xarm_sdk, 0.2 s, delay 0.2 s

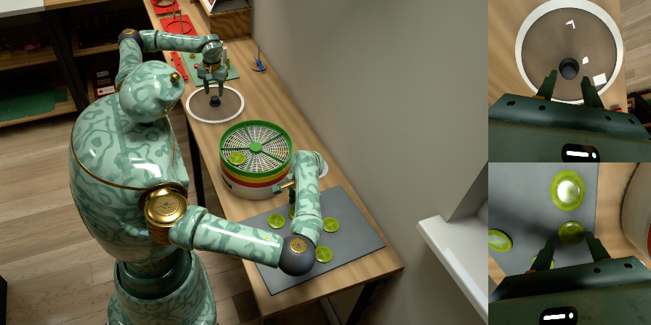R 485 -175 51, 0 1 -100, -21 98 1, 61. L 391 448 66, 0 0 -100, -81 59 0, 46. Base. Camera 78 -827 1107, 22 63 -75, 94 -33 0
right.set_servo_cartesian([484.9, -175.5, 50.7, 179.5, 0.1, -167.8])
right.set_gripper_position(468)
left.set_servo_cartesian([391.5, 447.8, 65.5, -179.8, 0.0, -126.0])
left.set_gripper_position(359)
base.move(0.0, 0.0, 0.0)

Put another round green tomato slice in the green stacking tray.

right.set_servo_cartesian([483.7, -171.9, 30.5, 179.5, 0.1, -167.9])
left.set_servo_cartesian([391.5, 447.9, 65.5, -179.9, 0.0, -125.9])
base.move(0.2, 0.0, 0.0)
